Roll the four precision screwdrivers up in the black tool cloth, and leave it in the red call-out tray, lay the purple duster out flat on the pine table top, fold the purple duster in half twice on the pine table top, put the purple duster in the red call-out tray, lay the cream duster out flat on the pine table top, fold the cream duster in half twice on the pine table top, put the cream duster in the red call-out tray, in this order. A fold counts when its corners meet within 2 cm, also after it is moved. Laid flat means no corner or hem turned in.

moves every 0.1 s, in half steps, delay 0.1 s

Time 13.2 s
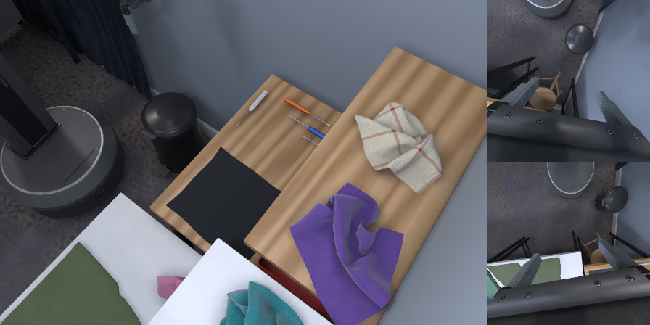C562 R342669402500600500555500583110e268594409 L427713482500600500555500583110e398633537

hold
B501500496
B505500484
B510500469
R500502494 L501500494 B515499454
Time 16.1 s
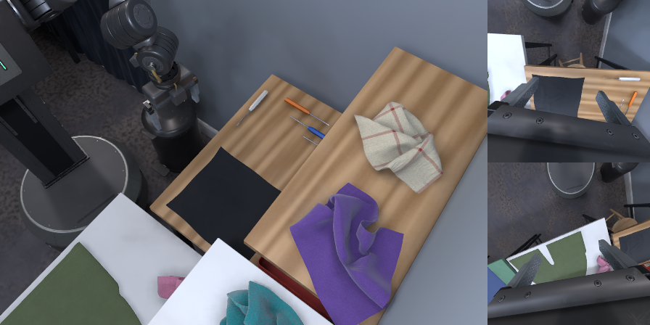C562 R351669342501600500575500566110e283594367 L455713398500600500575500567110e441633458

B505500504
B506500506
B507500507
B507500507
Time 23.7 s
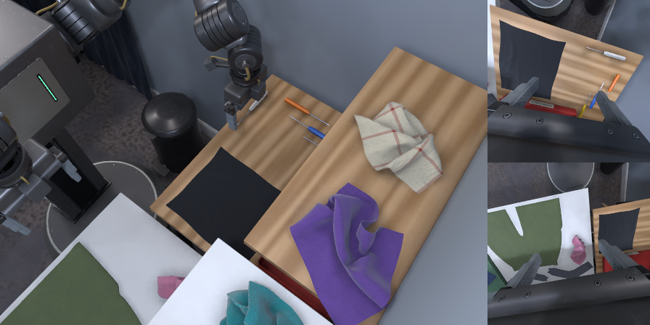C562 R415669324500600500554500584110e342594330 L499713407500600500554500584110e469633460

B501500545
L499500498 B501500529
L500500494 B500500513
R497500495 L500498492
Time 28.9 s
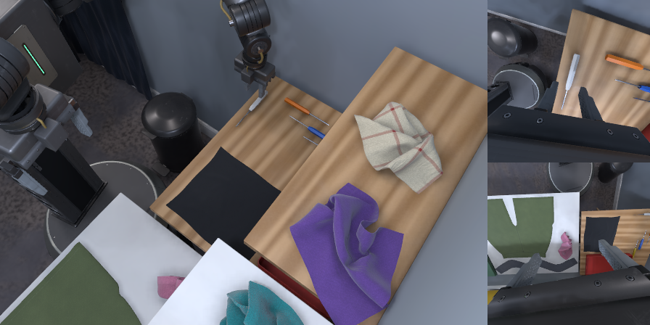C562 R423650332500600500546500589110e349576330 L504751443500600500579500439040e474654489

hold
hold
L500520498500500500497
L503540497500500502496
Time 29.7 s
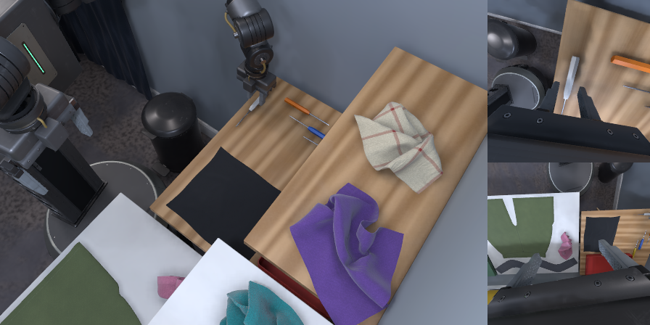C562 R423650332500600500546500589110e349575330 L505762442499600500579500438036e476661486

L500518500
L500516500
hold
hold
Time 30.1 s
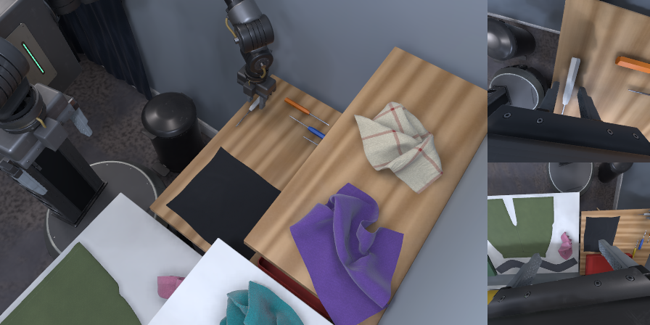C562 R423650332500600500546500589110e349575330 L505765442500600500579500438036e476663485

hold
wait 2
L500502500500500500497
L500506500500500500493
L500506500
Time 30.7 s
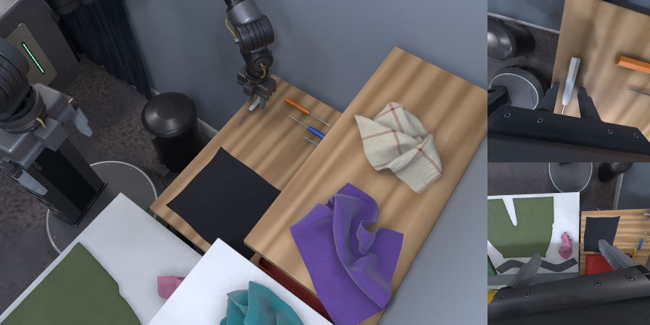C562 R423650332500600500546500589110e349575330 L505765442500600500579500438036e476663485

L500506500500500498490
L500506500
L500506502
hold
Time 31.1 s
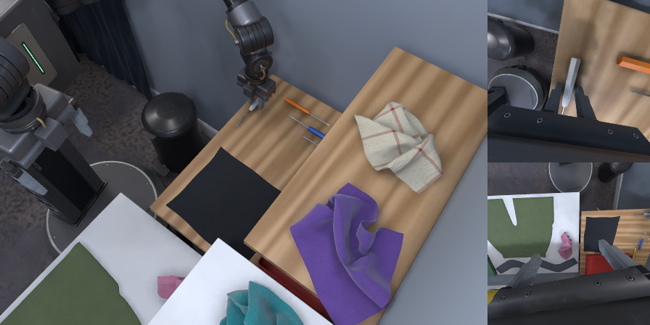C562 R423650332500600500546500589110e349575330 L505766442500600500579500438026e476664485

hold
R500500500 L501500502500500500497
L501498502
L502498500500500500497
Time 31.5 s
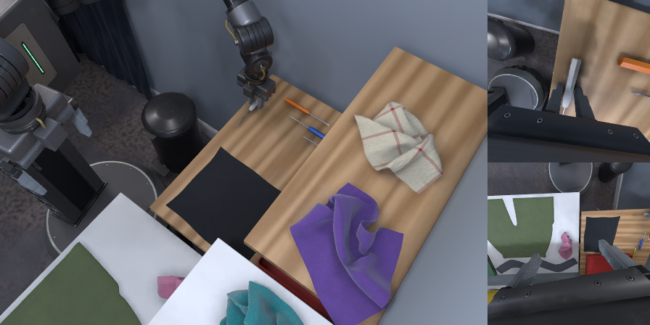C562 R423650332500600500546500589110e349575330 L505766442500600500579500438023e476664485

hold
L499498498500500500497
hold
L500500500500500500497
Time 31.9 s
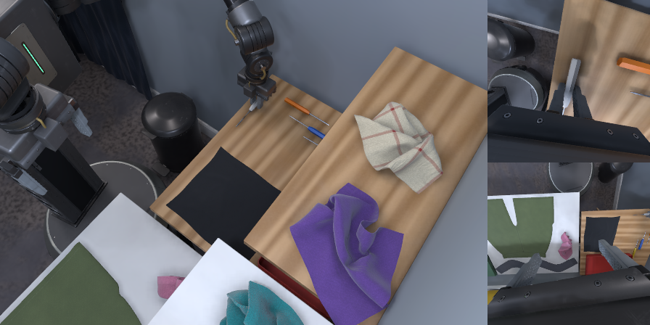C562 R423650331500600500546500589110e349575330 L506766442500600500579500438017e476664485

hold
L500500500500500500497
hold
L500500500500500500497
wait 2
L500486494
L501472490
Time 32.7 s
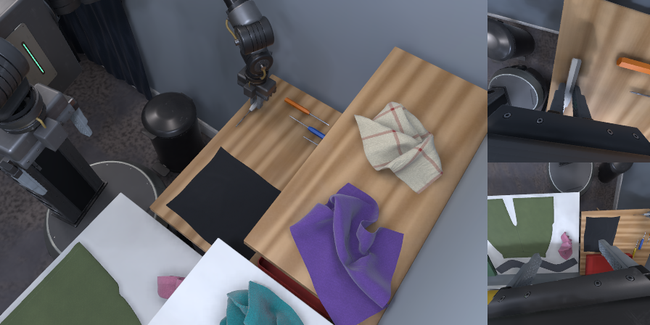C562 R423650332500600500546500589110e349575330 L506766442500600500579500438015e476664485

L502462484
L500464484
L501466480
L498472475501500502500e503480478
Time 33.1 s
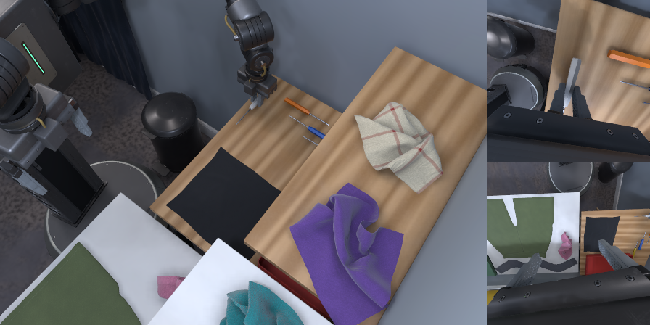C562 R423650331500600500546500589110e349575330 L506759439500600500579500438015e476660484

L496478458e507484465
L494486443e508486451
L491492430e509494447
L488498425e509502440
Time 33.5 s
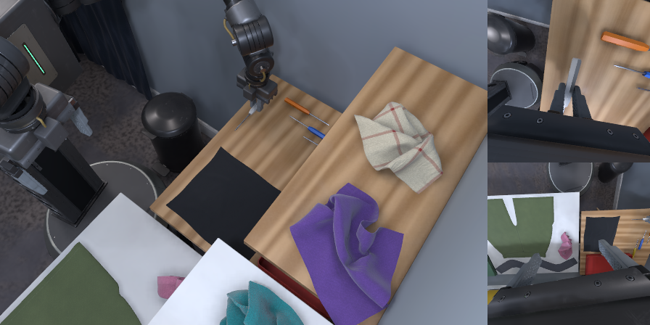C562 R423650332500600500546500589110e349575330 L505755430499600500579501438015e478657477

L489498423e508504436
L489500421e505500431
L489498421e503500433
L489498421
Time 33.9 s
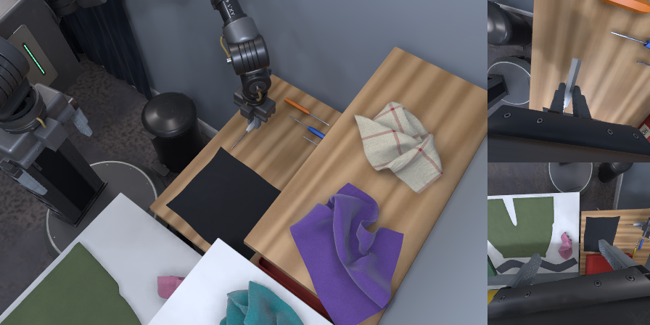C562 R423650332500600500546500589110e349576330 L503755412499600500579501438015e479657461

L487498422
L488498425
L489498423
L489498421
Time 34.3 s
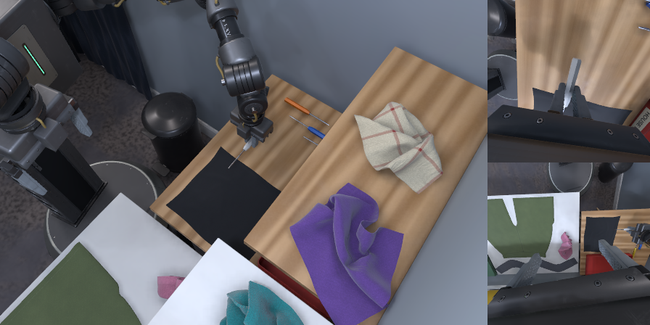C562 R423650332500600500546500589110e349576330 L500754396499600500579501438015e478659446

L489500423
L489498421
L489498423499500498500
L487498422
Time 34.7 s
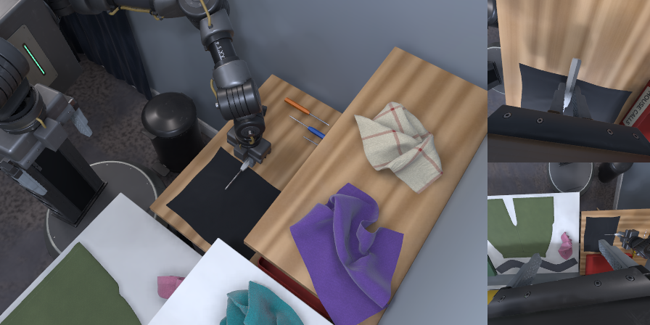C562 R423650331500600500546500589110e349576330 L498754380499600500579501438015e475660431

L488500427
L489504431
L489514446
L490522458
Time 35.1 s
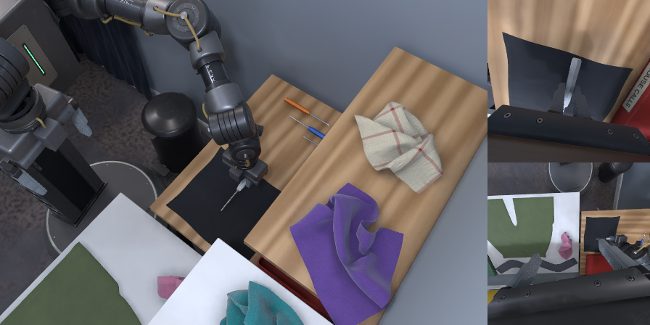C562 R423650331500600500546500589110e349576330 L496755366500600500579500438015e470663417

L491528469
L491530477
L495526486
L496520493
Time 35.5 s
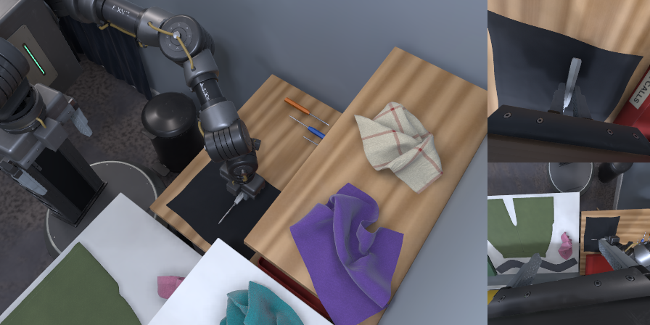C562 R423650332500600500546500589110e349576330 L494760361500600500579500438015e467667412

L499516498
L500514500
L500514500
L498512500
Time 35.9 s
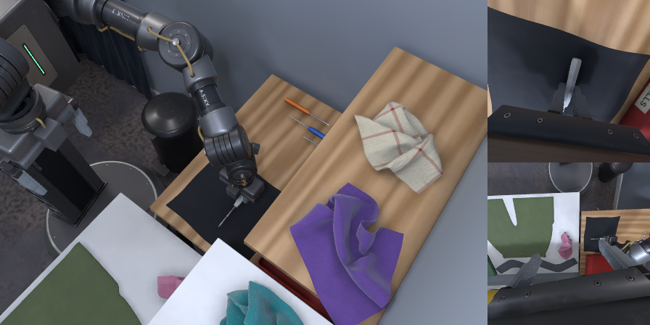C562 R423650332500600500546500589110e349576330 L494764361500600500579500438015e466671411

L498508500
L500502500
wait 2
L500500500500500500509
hold
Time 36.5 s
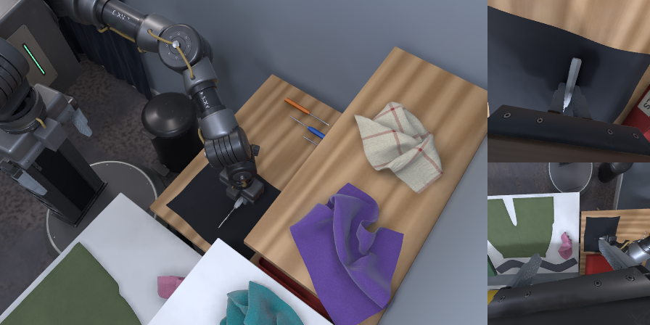C562 R423650331500600500546500589110e349576330 L494765361500600500579500438015e466672410

hold
hold
hold
hold
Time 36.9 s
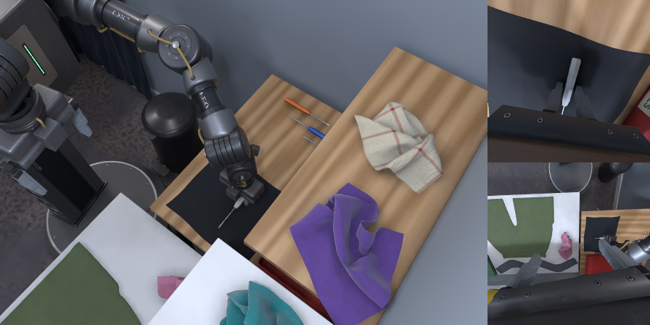C562 R423650331500600500546500589110e349576330 L494765361500600500579500438024e466672410

L501482502
L503464505500500500504
L506456510e509462515
Re500498500 L509462515500502500500e509464515
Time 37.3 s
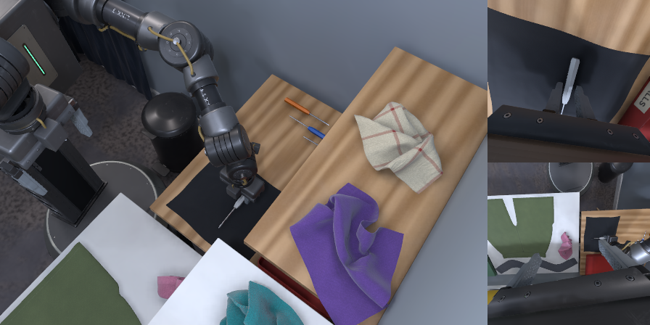C562 R423650331500600500546500589110e349575330 L494761361500600500579500438028e467667412

L516472527500514498500
L521484538501528496500
L529488549501536494500
L532492552501538494500
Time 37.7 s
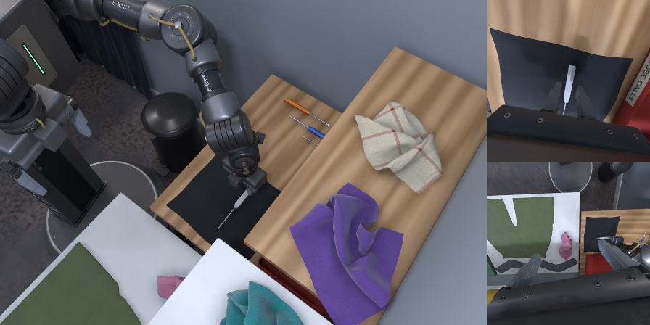C562 R423650331500600500546500589110e349575330 L498756367502600500570499429028e470661419

L534494554501538494500
L534496554501536494500
L534494554500536492500
L532494553500536492500
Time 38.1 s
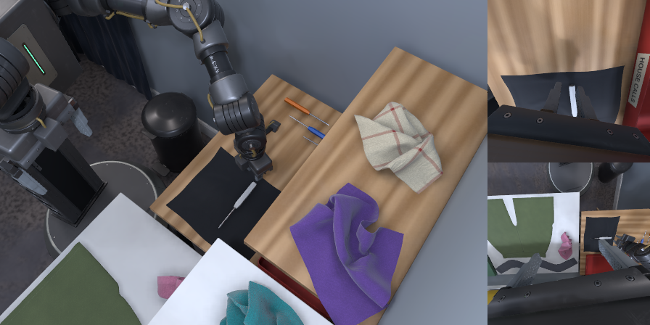C562 R423650331500600500546500589110e349575330 L505755378507600500549497413028e474658429

L532494553500536494500e516490558
L534494554501536494503e514494557
L534496554501536494500e511492552
L532496552501536494500e510492552
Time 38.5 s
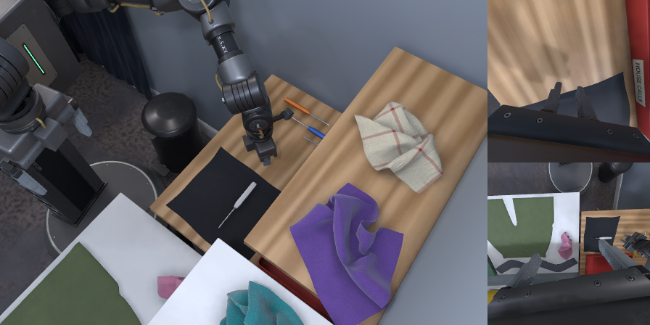C562 R423650332500600500546500589110e349575330 L511753389511599498525495403031e477656440

L532494553500536494500e510498558
L534494554500536492500e508496558
L534494554500536492500e507500555
L534494554502536492500e505502555
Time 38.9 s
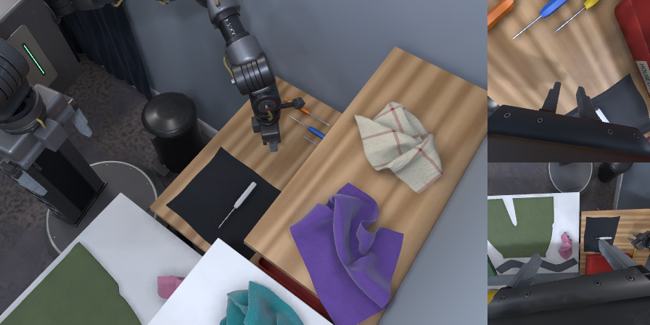C562 R423650331500600500546500589110e349576330 L518753400515599495499495400031e479655452

L532494553501536494500e503502552
L532496553501536494500e501500554
L534494554500536494500e500504556
L534494554500536494500e499506553
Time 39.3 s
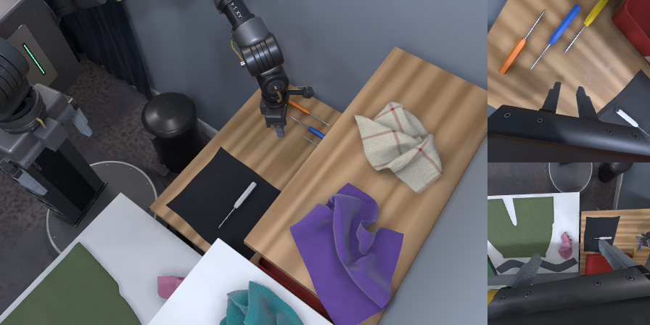C562 R423650331500600500546500589110e349576330 L525752411518598491473496404031e479655463

L534494554500538492500e497506551
L532496553502538492500e496506547
L530498551501536494500e496512547
L529500549500534494500e496510540
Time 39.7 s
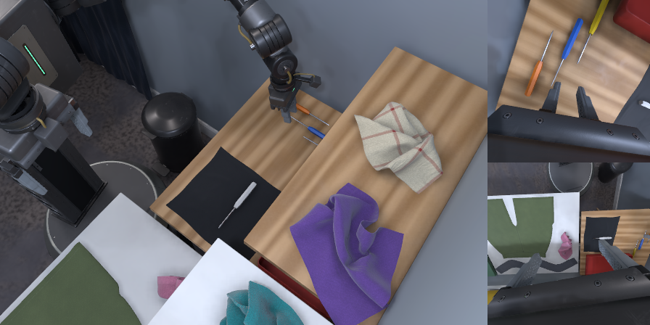C562 R423650332500600500546500589110e349575330 L532750422520597487449499414031e478657472

L526510544499522496500e497514528
L519518538500510498500
L517520531
L515524529
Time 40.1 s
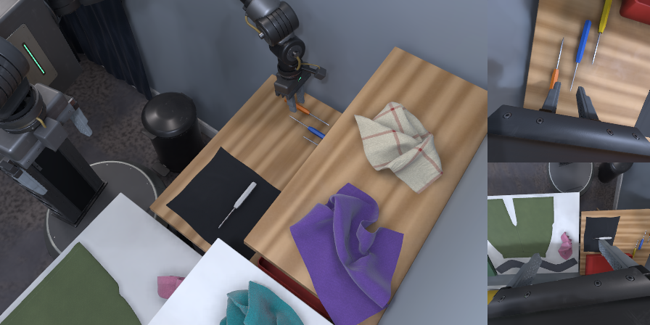C562 R423650332500600500546500589110e349575330 L537753431520597484438500422031e478660477

L515526529500502500500
L512526528e499530510
L508516518
hold
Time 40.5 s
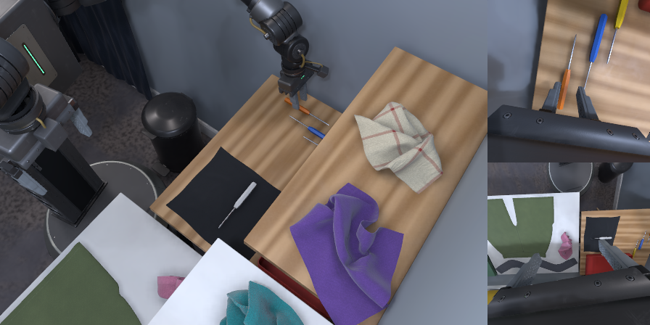C562 R423650331500600500546500589110e349576330 L539758436519597484437500422031e478665478

hold
hold
hold
hold
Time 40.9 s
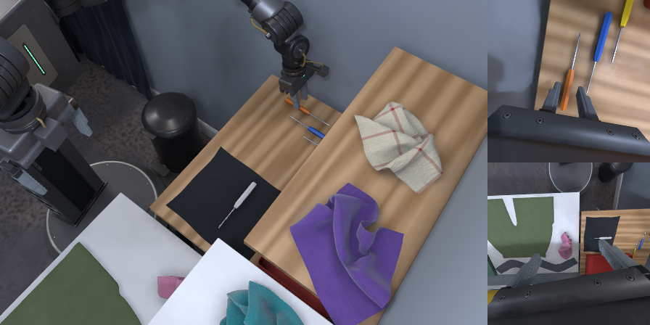C562 R423650331500600500546500589110e349576330 L540758437519597484437500422031e478665478

hold
R500504500
R500512500e500510498 Le499504504
R498522500e500522500 L500498498e499510506
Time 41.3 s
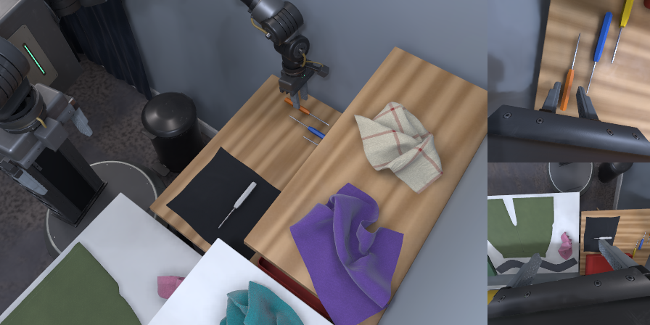C562 R423650332500600500546500589110e349576330 L540758437519597484437500422031e478665478

R498528500e500532502 L500498500e499512506
R500532500e500536502 Le498512508
R500536500e500538500 Le496514507
R500540500e500540500 Le497516505
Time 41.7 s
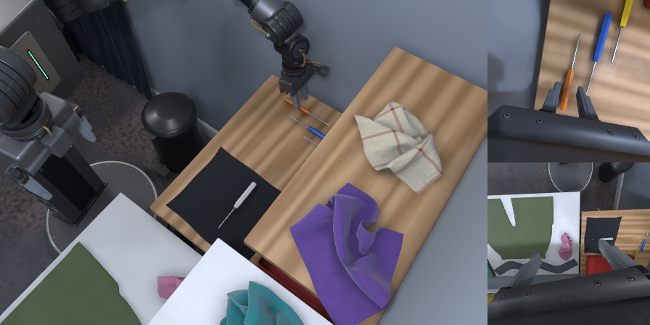C562 R423656332500600500546500589110e349581330 L540758437520597484437500422031e478667479

R500540500e500540500 Le497516503
R500536500e500538500 Le497516503
R500530500e500532500 L500500500e498514501
R498524500e500524500 Le498510501
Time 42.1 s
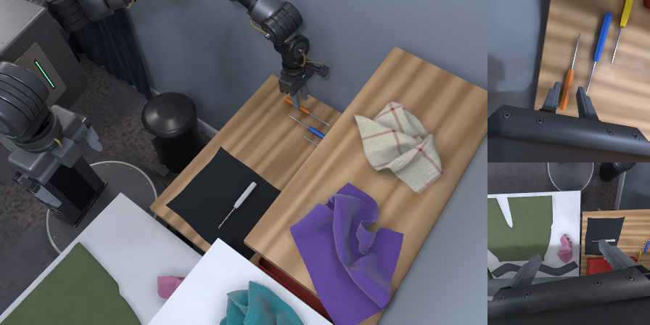C562 R423665332500600500546500589110e349591330 L540758437520597484437500422031e477671481

R498516500e500516500 L500502500
hold
hold
R500500500
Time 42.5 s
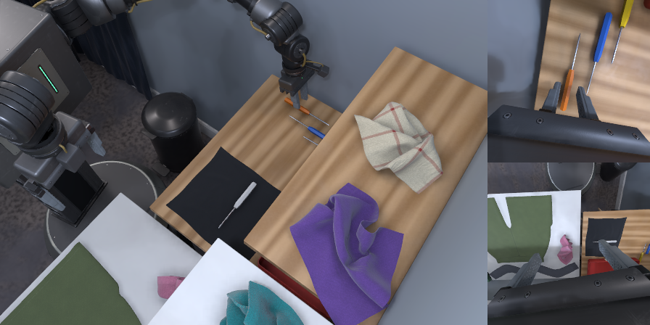C562 R423667331500600500546500589110e349593330 L540758437520597484437500422031e477672481

L498500500
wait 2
L500510500
L500518500
L500524498
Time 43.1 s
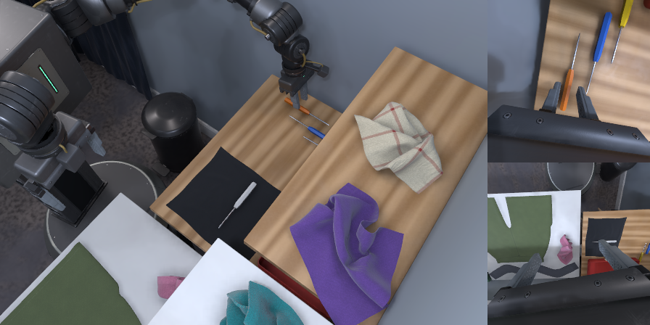C562 R423667332500600500546500589110e349593330 L540759437519597484437500422031e477673480

L500522498500500498497
L500522498
L500518500
L500512498500500500497
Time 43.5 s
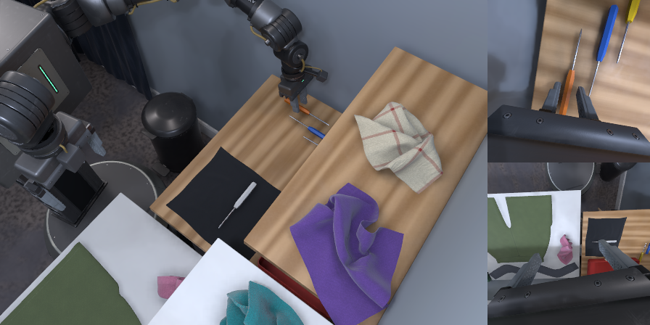C562 R423667332500600500546500589110e349593330 L540764436520597484437500422028e477676480

L500506500500500500497
L500502500500500500497
L500500500500500500497
L500500500500500500497
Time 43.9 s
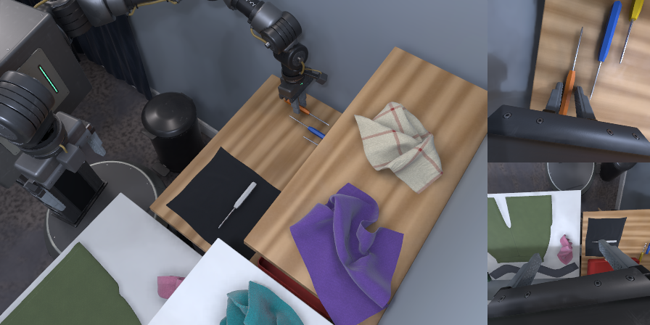C562 R423667331500600500546500589110e349593330 L540765436520597484437500422022e477676480

L500500500500500500497
L500500500500500500497
L500500500500500500497
L500500500500500500497
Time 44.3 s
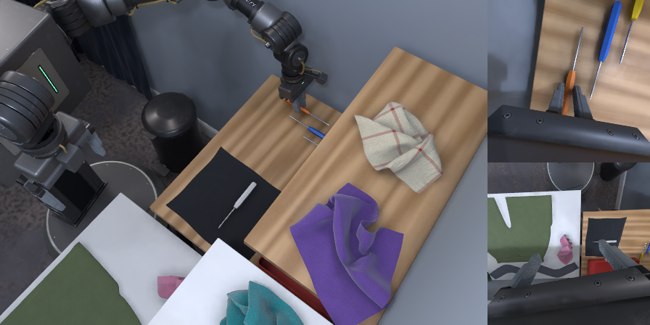C562 R423667332500600500546500589110e349593330 L540765436520597484437500422016e477676480

L500500500500500500497
hold
L498500500500500500497
hold
L500500500500500500497
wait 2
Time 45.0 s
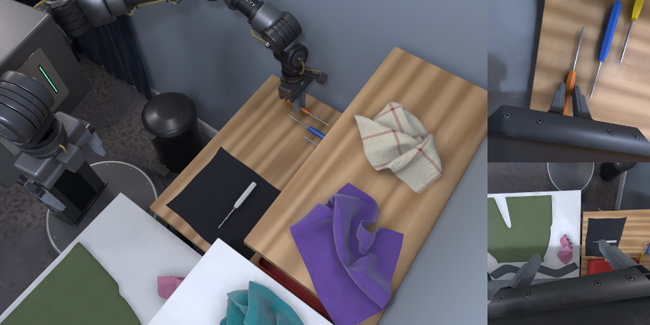C562 R423667332500600500546500589110e349593330 L540765436520597484437500422015e477676479

hold
L499486496
L496474491
L495466486498500500500
L495464486
L494468484
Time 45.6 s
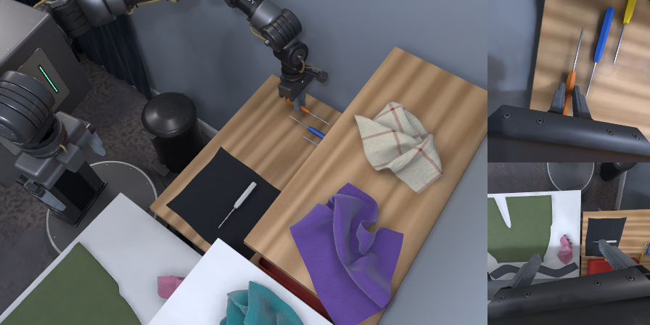C562 R423667331500600500546500589110e349593330 L539760435520597483437500422015e477673480

L491472479500502500500
L486480467500514500500
L478486457500528500500
L472494448500536500500
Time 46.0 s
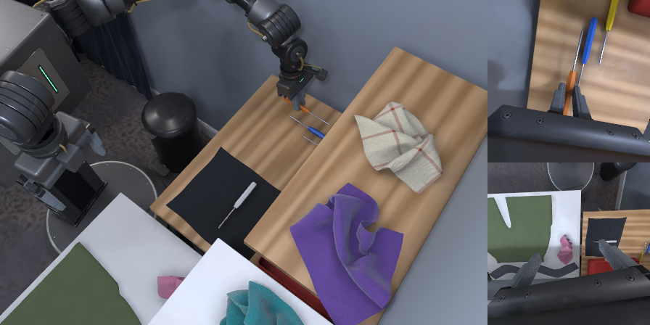C562 R423667332500600500546500589110e349593330 L538755430520596482434500425015e477671479

L469496443500538500500
L468498438500538500500
L468496438500538500500
L468496438500538500500
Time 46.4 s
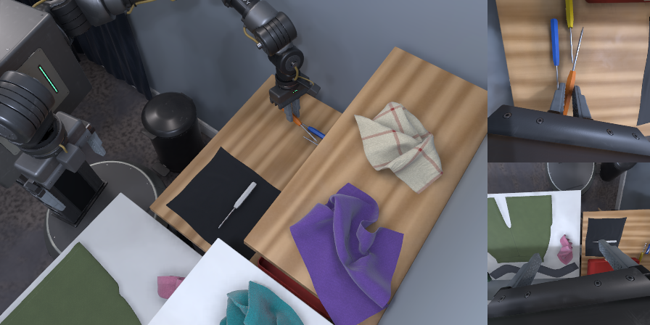C562 R423667332500600500546500589110e349593330 L531755418514596478415500447015e478669472

L468496440500538500500
L468498440500538500500
L468498440500536500500
L468498440500536500500
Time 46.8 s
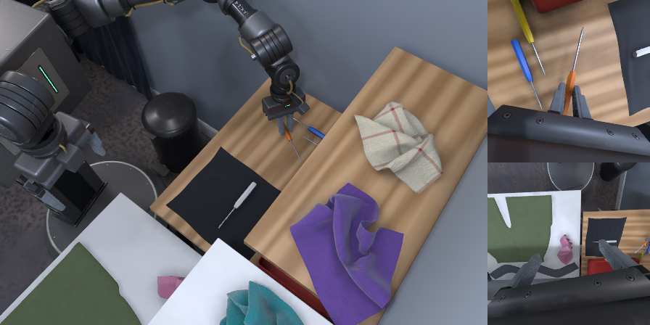C562 R423667332500600500546500589110e349593330 L525754407508597475405500468015e478668467

L470496441500536500500
L470496441500538500500
L468498440500538500500e496488450
L468498440500538500500
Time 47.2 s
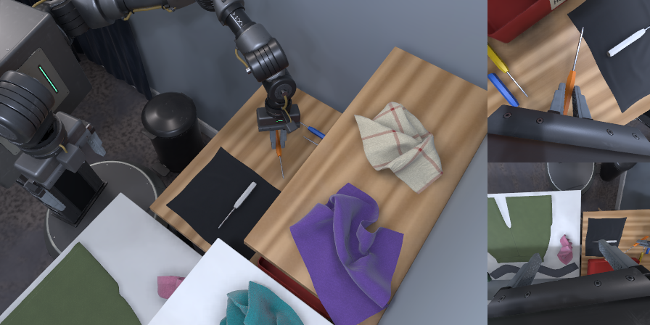C562 R423667332500600500546500589110e349593330 L519753394502597474400500494015e478667458

L468496440500538500500
L468496440500536500500
L468498440500536500500
L470498441500536500500
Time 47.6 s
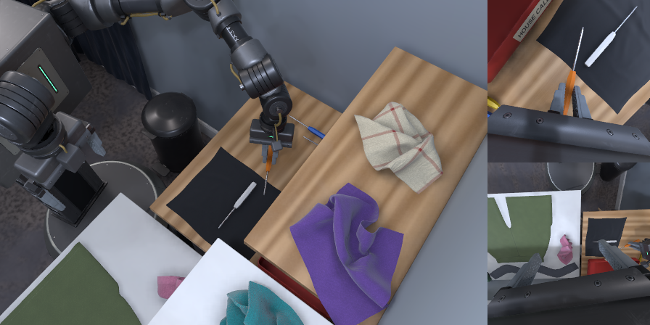C562 R423667332500600500546500589110e349593330 L512753382495597475402500521015e477665446

L470498441500538500500
L470500441500538500500
L472504441500536500500
L480514441500528500500
